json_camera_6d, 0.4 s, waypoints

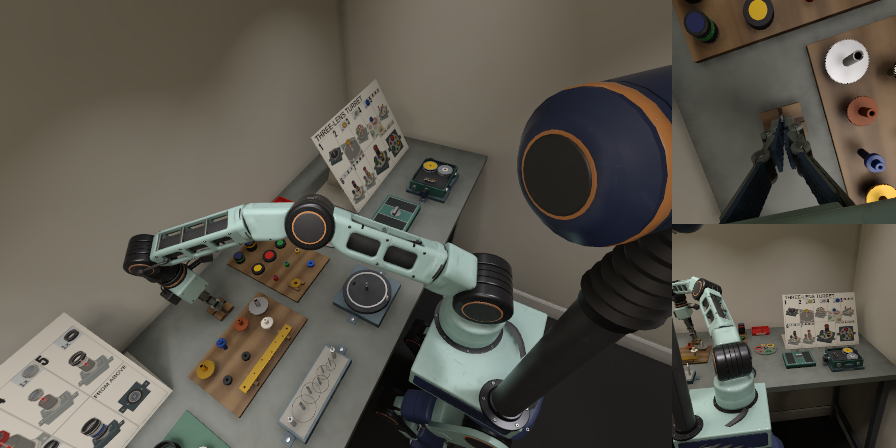R -331 216 886, 20 54 81, 82 35 -44, 3. Base. Camera 809, -10 -67 -74
{"arm": {"position": [-0.331, 0.216, 0.886], "rotation": [0.528, -0.761, 0.377, 0.825, 0.353, -0.442], "gripper": 0.003}, "base": [0.000, 0.000, 0.000]}

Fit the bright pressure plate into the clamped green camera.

{"arm": {"position": [-0.323, 0.177, 0.852], "rotation": [0.396, -0.770, 0.500, 0.904, 0.232, -0.358], "gripper": 0.000}, "base": [0.000, 0.000, 0.000]}
